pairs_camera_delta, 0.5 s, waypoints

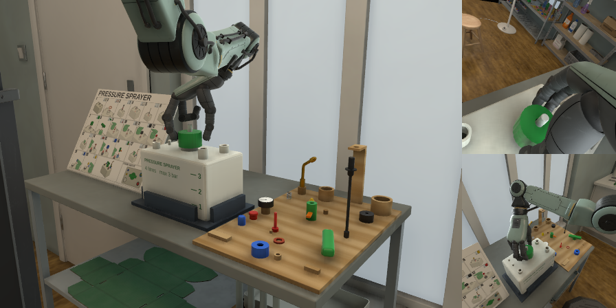R -102 -51 1003, -2 100 9, -99 -3 14, 62, tips 19 16 149, 31 96 150, 8 96 150, -13 48 79. Base. Camera 385, -1 -97 -24

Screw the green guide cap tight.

position x=+0 y=+1 z=+0 rotation rx=+0.0 ry=+1.1 rz=+0.2 grip=-11 thumb thumb_x=+0 thumb_y=+5 thumb_z=+0 index index_x=+0 index_y=-5 index_z=+0 middle middle_x=+0 middle_y=-7 middle_z=+0 ring ring_x=+0 ring_y=+0 ring_z=+0 | base forward=+0 left=+0 turn_left=+0.0
